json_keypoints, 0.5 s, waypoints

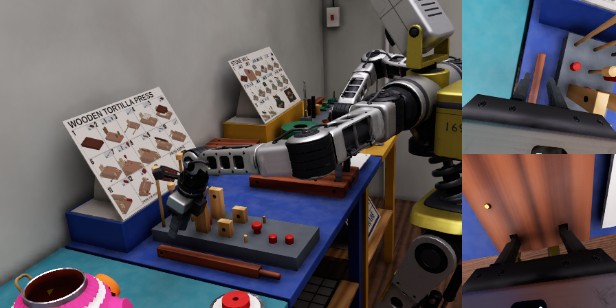R 308 -23 39, 1 1 -100, 26 -97 -1, 75. L 410 579 89, 41 11 -91, 26 -97 0, 34. Base. Camera -461 1233 643, 67 -67 -33, -72 -69 -9
{"right": {"points": [307.0, -24.8, 158.9, 296.0, 22.6, 39.3, 320.8, -69.3, 38.5]}, "left": {"points": [361.1, 566.0, 197.4, 416.9, 553.1, 88.6, 403.0, 605.0, 88.6]}, "base": [0.0, 0.0, 0.000]}

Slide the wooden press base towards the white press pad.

{"right": {"points": [310.2, -22.8, 159.0, 295.5, 30.7, 39.1, 324.0, -75.8, 38.8]}, "left": {"points": [360.1, 565.4, 198.5, 416.0, 552.5, 89.7, 402.0, 604.4, 89.7]}}
